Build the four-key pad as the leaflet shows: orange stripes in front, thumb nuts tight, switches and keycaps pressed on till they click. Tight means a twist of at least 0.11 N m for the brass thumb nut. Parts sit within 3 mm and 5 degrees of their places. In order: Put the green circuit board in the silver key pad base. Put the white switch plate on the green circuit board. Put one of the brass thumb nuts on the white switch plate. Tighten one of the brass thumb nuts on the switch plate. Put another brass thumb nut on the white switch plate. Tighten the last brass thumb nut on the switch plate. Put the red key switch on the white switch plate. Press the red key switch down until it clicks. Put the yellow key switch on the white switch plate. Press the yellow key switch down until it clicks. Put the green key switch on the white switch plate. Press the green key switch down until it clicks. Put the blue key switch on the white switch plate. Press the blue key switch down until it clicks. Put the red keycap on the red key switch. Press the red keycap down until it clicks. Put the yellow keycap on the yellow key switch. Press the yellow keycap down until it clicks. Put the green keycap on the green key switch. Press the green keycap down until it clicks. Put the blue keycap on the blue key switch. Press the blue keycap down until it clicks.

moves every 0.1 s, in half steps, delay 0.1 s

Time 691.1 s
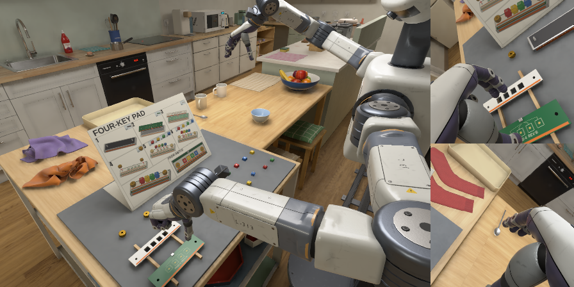C532 R524556516500600500417500556096t515488623i521606624m504606625r487607622l472604602e614541535 L471628352501600500578500437062t515491624i524415625m507414625r490460566l479461559e556565292

L494540479
L499522494
hold
hold
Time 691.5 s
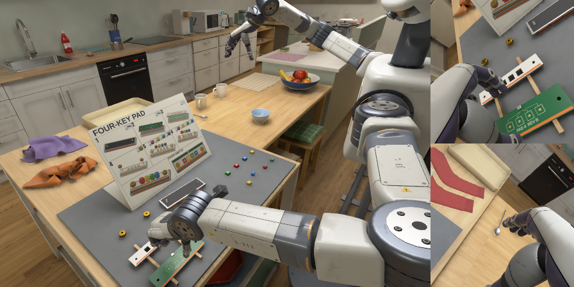C532 R524556516500600500417500556096t515488623i521606624m504606625r487607622l472604602e614541535 L470635348500600500577500437062t515491624i524415625m507414625r490460566l479461559e555565292

L500498500
hold
L500510500
L500526500
L500544498
